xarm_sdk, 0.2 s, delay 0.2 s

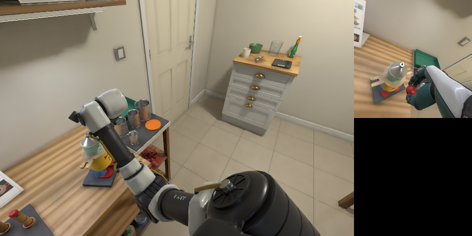R 549 -241 1045, -1 12 -99, 97 -23 -4, 22, tips 15 27 124, 24 64 126, 6 64 125, -10 42 60, -21 40 54. Base. Head -51 39. Camera 52 -70 1510, 48 -60 -64, -78 -63 1
arm.set_servo_cartesian([549.3, -240.7, 1045.2, -177.6, -6.4, 76.4])
arm.set_gripper_position(194)
arm.move_thumb(14.6, 26.9, 124.2)
arm.move_index(23.8, 63.6, 125.7)
arm.move_middle(5.6, 63.9, 125.1)
arm.move_ring(-9.8, 41.6, 59.6)
arm.move_little(-21.3, 40.4, 53.7)
base.move(0.0, 0.0, 0.0)
head.move(-51.0, 39.1)

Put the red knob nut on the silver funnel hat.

arm.set_servo_cartesian([619.2, -219.9, 1081.9, -180.8, -0.3, 108.7])
arm.set_gripper_position(60)
arm.move_thumb(15.6, 34.7, 122.3)
arm.move_index(23.6, 58.1, 124.8)
arm.move_middle(5.5, 62.6, 124.7)
arm.move_ring(-9.8, 42.1, 58.1)
arm.move_little(-21.6, 41.0, 53.1)
